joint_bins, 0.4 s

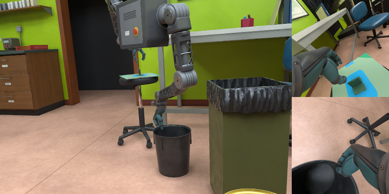R joints 5 7 -81 78 9 -62 -13, 117 58 254, 1 -46 -89, -3 89 -46, 0, tips 16 37 123, 22 51 124, 5 53 124, -13 49 122. L joints 4 141 -73 124 60 38 35, 275 545 695, 16 -6 -98, -95 25 -17, 45, tips 15 -17 124, 21 -77 125, 3 -77 125, -12 -77 121. Torso joints 69. Base. Camera -768 -1245 792, 51 84 -20, 85 -53 -7

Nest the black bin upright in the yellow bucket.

128 132 129 142 128 119 129 0 128 130 127 128 125 127 128 126 128 129 124 126 128 128 128 128 128 128 128 120 128 128 128 128 128 128 128 128 128 128 128 128 128 128 128 128
